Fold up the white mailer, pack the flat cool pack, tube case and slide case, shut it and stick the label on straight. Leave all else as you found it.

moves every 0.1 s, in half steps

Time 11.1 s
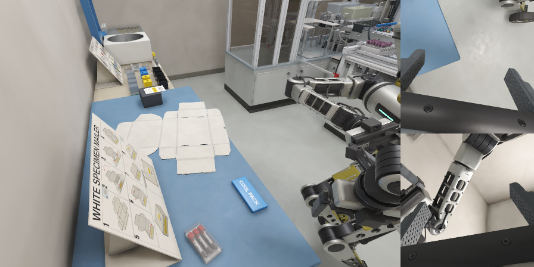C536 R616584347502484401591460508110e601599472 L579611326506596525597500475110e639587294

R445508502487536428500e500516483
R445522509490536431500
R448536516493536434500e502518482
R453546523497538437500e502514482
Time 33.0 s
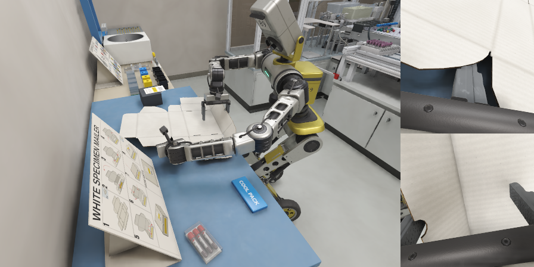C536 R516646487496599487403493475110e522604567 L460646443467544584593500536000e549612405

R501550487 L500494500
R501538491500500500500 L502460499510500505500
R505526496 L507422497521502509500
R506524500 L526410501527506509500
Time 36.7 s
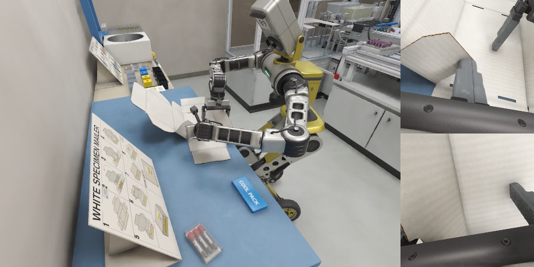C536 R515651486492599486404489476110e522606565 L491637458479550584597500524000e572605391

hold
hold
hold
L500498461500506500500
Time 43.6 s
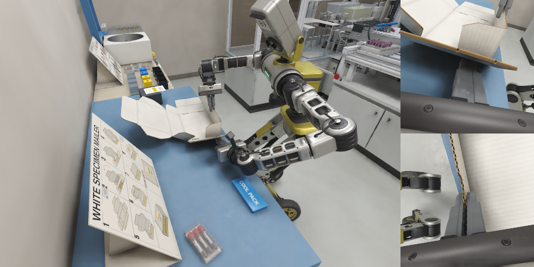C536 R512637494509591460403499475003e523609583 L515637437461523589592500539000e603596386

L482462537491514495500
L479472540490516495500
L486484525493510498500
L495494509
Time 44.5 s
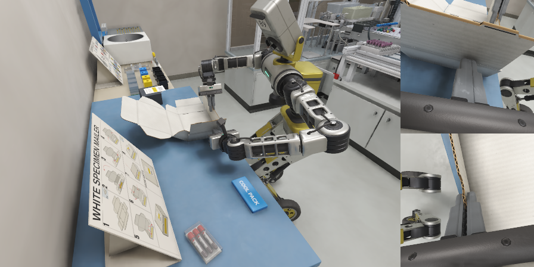C536 R512637494509591460403499475003e523609583 L511632443470530591595500531002e597598386

L439508492497504486540
L426510492495502483534
L424508491495502483540
L426514492495504481523
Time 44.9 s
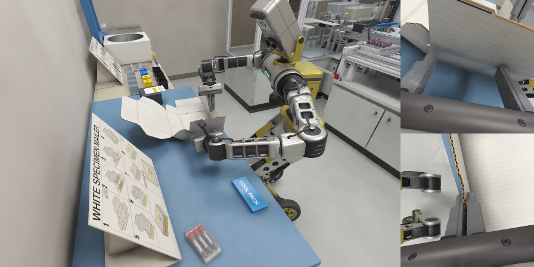C536 R512637494509591460403499475003e523609583 L497634441477535591595489529083e581604388

L429520494493504477527
L429526494491502476500
L432528497491504476500e405508548
L453518512494516485500e409502553
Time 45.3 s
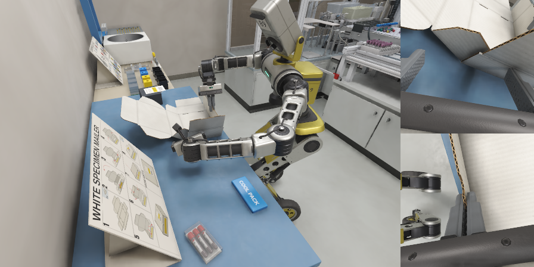C536 R512637494509591460403499476003e523609583 L482638440488544589593474526109e560607396

L475510529498526494500
L488506535501530497500
L492502533504530500500
L501490530511522506500
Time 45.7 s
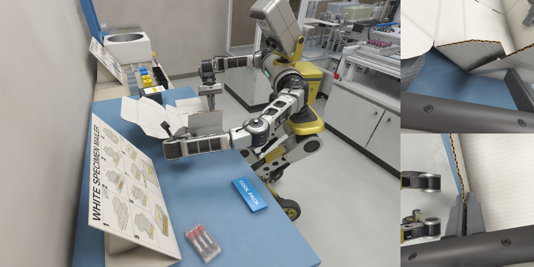C536 R512637494509591460403499476003e523609583 L478640446509543590596471504110e544608409

L515476522520512512500
L532462515524506508500
L541450516524502501500
L543456516518498491500
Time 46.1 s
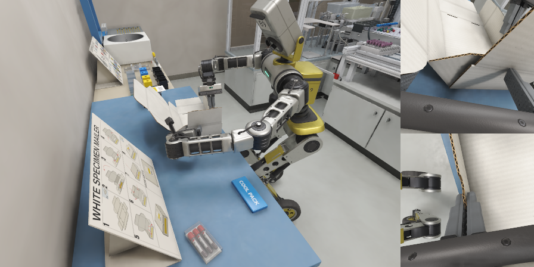C536 R512637494509591460403499476003e523609583 L484632450512528595597477494110e549610404

L540470514512498480500
L536476514510498477500
L531478514508494477500
L520486514507486484500
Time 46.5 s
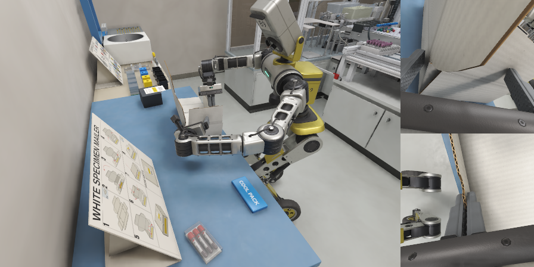C536 R512637494509591460403499475003e523609583 L492626453512519597592462496110e557610398

L506496515505476490500
L500502515502470493500
L498504516500470494500
L500508515499472498500
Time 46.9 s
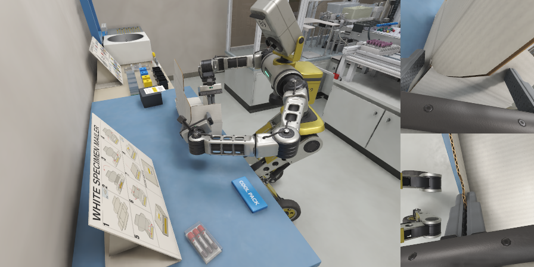C536 R512637494510591460403500475003e523609583 L492625456492517598589457514110e568608392

L500512515499474503500
L498516516498476505500
L498516516498478505500
L499518513492482507500
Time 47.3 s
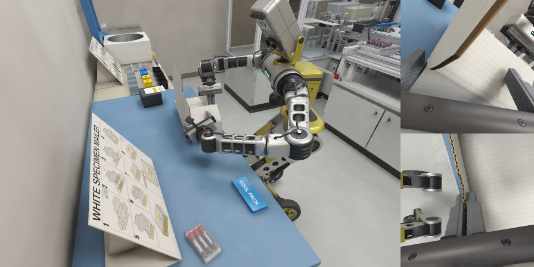C536 R512637494510591460403500475003e523609583 L492627459473517595586460532110e576607389

L500522511486488508500
L501524508484492508500
L500524504484492508500
L501524502480496504500
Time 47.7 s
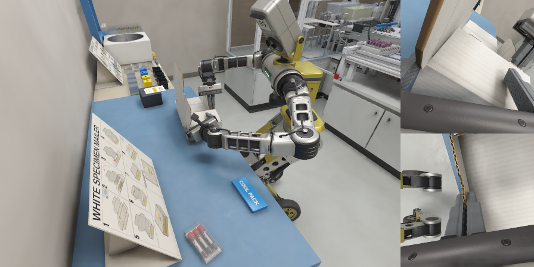C536 R512637494510591460403500475003e523609583 L492630460463524590585470543110e579606388

L500522500476498499500
L500520500475500497500
L500518496475498497500
L500514489478486498500
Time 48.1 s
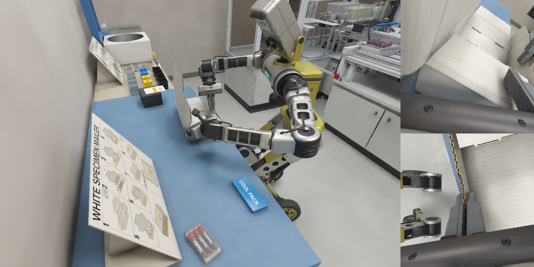C536 R512637494510591460403500475003e523609583 L492633461462539584585477548110e579604388

L499510481483472500500
L499506477487466501500
L502504478487466501500
L504504483484468498500
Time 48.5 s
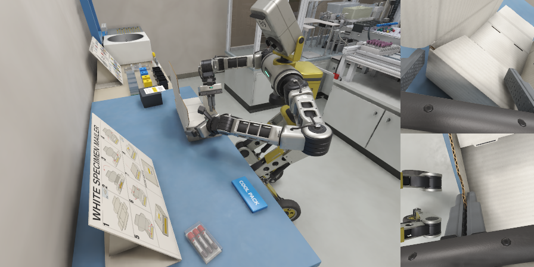C536 R513637494510591460403500475003e523609583 L493633457445547569571483569110e587601386

L508502488485470495500
L512504491484470493500
L512504493484470491500
L511504496485470489500
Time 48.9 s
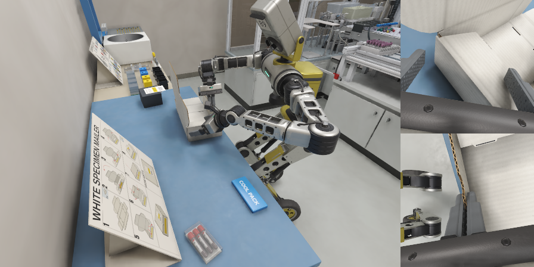C536 R513637494510591460403500475003e523609583 L495633455433557548552489585109e590599386

L512506497486470486496
L512508497487470484500
L512508497487470484496
L511508496487470484500e454496507
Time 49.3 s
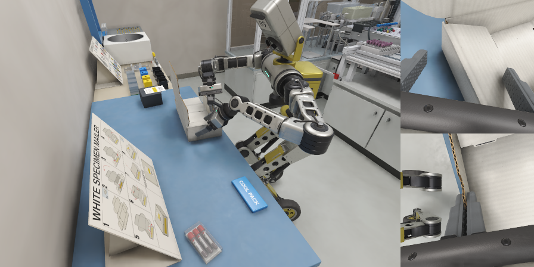C536 R513637494510591460403500475003e523609583 L498634455431567527531493595104e584600387

L512508497486472482495e448494510
L510510498490474480500e445496513
L509514501493474477494
L507516502496476474500
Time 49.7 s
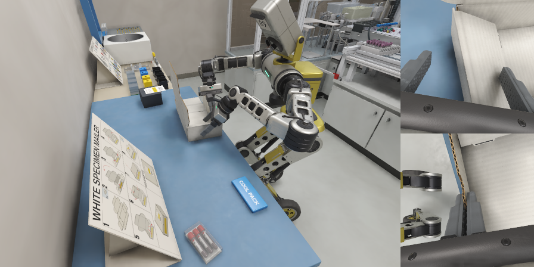C536 R513637494510591460403500475003e523609583 L501635455438578509509496600093e573599390

L508520503500478472494
L508520503502478471500
L506520504502478471479
L504526505502480471500
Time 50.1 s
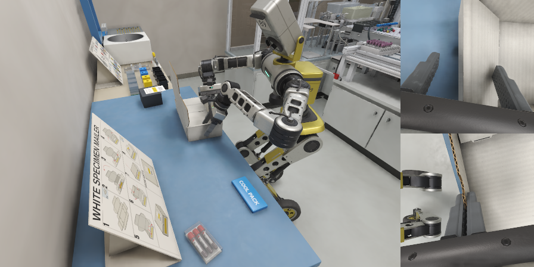C536 R513637494510591460403500475003e523609583 L502639456455589501491495599067e563598394

L501530504504482471469
L498536507507484467500
L494536502506484472488
L485524495501490491500
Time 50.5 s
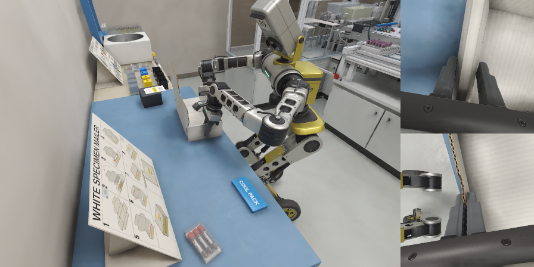C536 R513637494510591460403500475003e523609583 L502645457475597500477494597028e556600398

L476516488491498510490
L471510481486500518488
L470510479486498518490e498494501
L477510481487498511490e498494501
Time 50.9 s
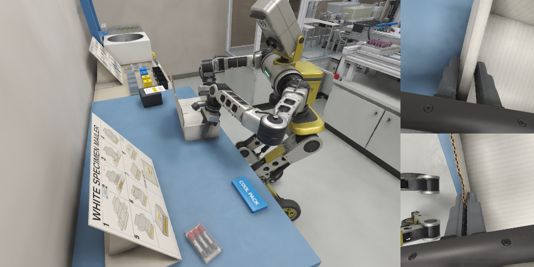C536 R512637493507591460403498478003e523609582 L498645456466594495477497597021e555599398

L485512484491498506490e500504500
L489510487494496502491
L489508489494496502492
L490508491494498502494
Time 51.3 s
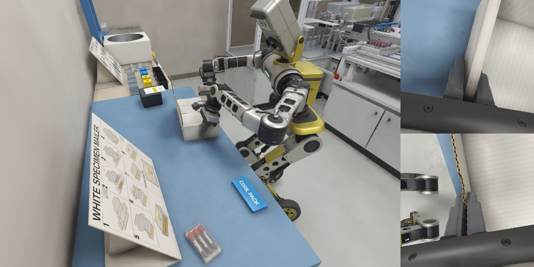C536 R512637493506591459403497478003e523609583 L498645455464593493477498597010e556599398

L491510493
L491518493
L491528495498496501500
L491538495
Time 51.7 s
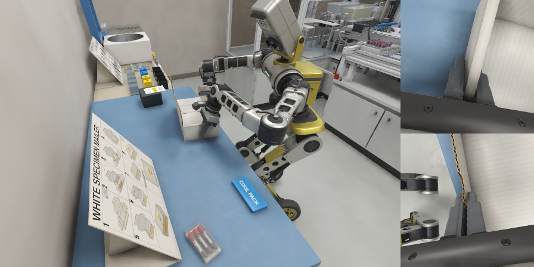C536 R512637493506591459403497478003e523609583 L497645455463592492477499597010e556599398

L493546494497496499504
L493540494499496496506
L495538493499496496504
L493534494
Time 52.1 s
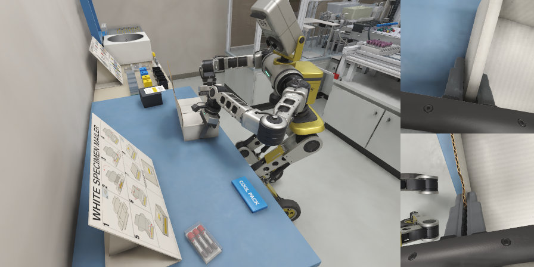C536 R512637493506591459403497478003e523609583 L497647455464593492477499597010e555600398

hold
R506510504
hold
hold
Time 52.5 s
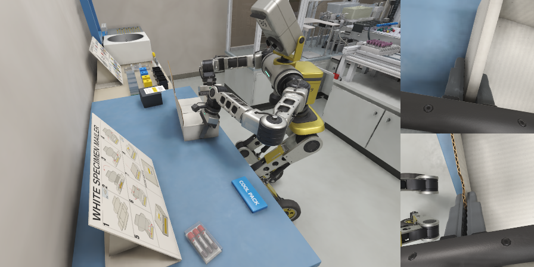C536 R512637493506591459403497478003e523609583 L497647455464593492477499597010e555600398

hold
R506510504502494493522
hold
hold
hold
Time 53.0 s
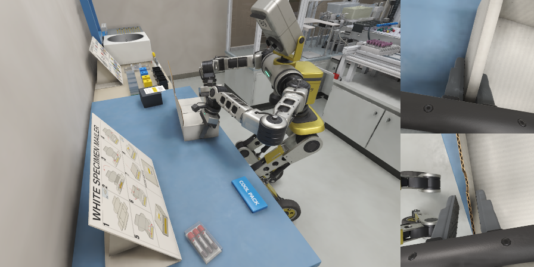C536 R513639494509591460403499476025e523609583 L497647455464593492477499597010e555600398

R494482511501498497503
R486448536499500498500
R476436559497500499516
R467450569497500499500
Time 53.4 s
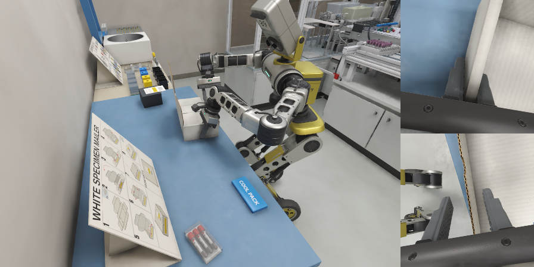C536 R510629502510591459403499476044e524606588 L497647455464593492477499597010e555600398

R456470575497500497523
R446488581495500498500
R441500585495500498523 L493530494
R441502585497500497500 L493526494
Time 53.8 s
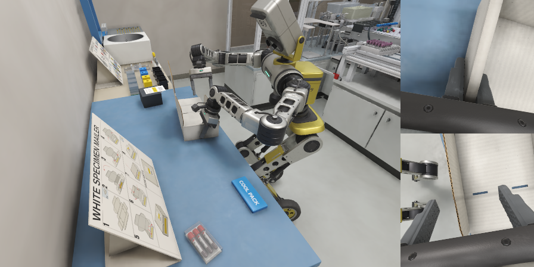C536 R500625520511589456403500476091e528606600 L497647455464593492477499597010e555600398

R438510572497500499508
R433526548 L493524494
R429536532500500500509e494498490
R429538526
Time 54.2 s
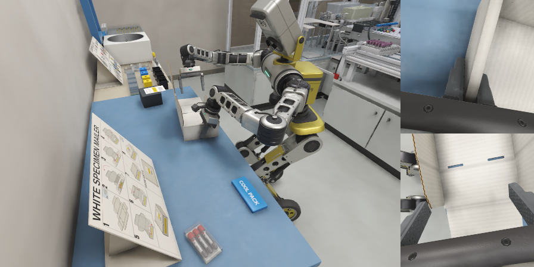C536 R485629532512588454403500475108e529606602 L497647455464593492477500597010e555600398

R432542518
R435550504
R455542483
R487522460
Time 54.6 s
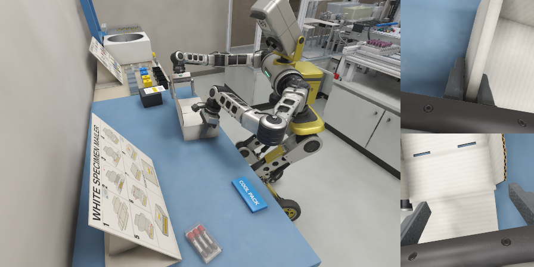C536 R473638533512588454403500475108e526607595 L497647455464593492477500597010e555600398

R513508461
R529504480
R537502496
R544502498
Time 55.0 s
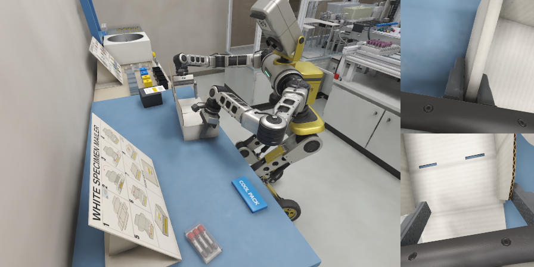C536 R478638529511588454403499476108e527610597 L497647455464593492477500597010e555600398

R538502487501500497460
R523502472501498497460
R514504454500498500460e493498481
R513504439500500500468e488496470
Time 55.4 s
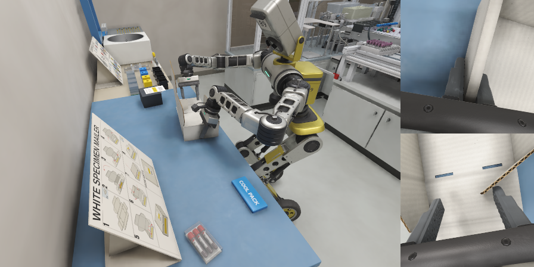C536 R485639523511588455403499476056e527611597 L497647455465593492476500597010e555600398

R514502432499500498488e485494461
R514502432
R504502473500500500514
R486502542
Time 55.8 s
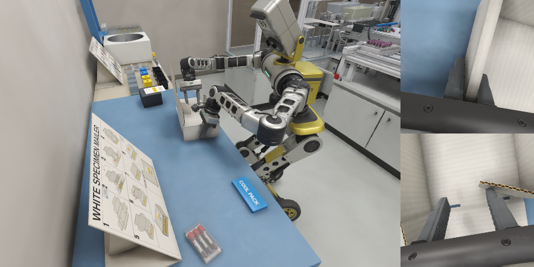C536 R488639511511588455403500476050e525610590 L497647455465593492476499597010e555600399

R474502594500500500539
R476502608
R500502594500500500530
R537502573
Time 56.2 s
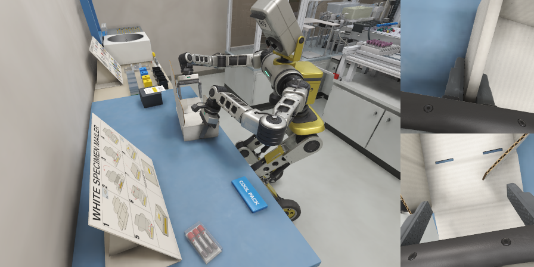C536 R485638533511588454403499476110e530611604 L497647455465593492476500597010e555600399

R547502533
R528502485
R502504461
R479502468
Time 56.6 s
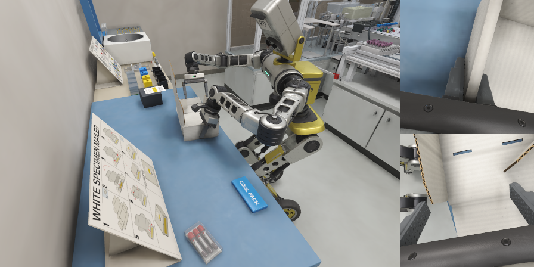C536 R492639533511588454403499476110e533613608 L497647455465593492476500597010e555600399

R463502476501500497497
R456502476e478486461
R467502470500500500500e482486466
R488502464499500503460
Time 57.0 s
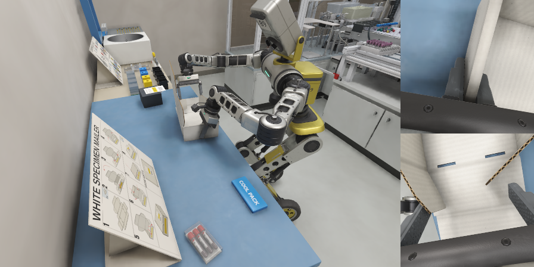C536 R484639528512588455403501475107e528610600 L497647455465593491476500597010e555600399

R505502453501500502460 L494524496
R513502439500502500460
R515502430500500500478
R514504432500500500500
